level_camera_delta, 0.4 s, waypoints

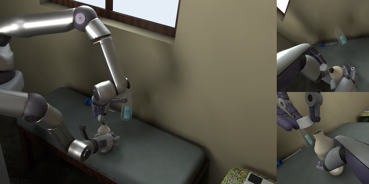R -107 934 1060, -20 54 81, 97 0 24, 51, tips 22 36 137, 26 90 141, 5 116 138, -18 116 134. L -108 793 1033, -4 100 4, 24 5 -97, 21, tips 16 -32 137, 24 -69 138, 5 -70 138, -13 -65 134. Camera 989, 4 53 85, 100 -7 0

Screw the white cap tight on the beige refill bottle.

R500500500500500500485t502530490i499486500r500500500 L518511493507500508485t502483495i499512496m500505498r500500500
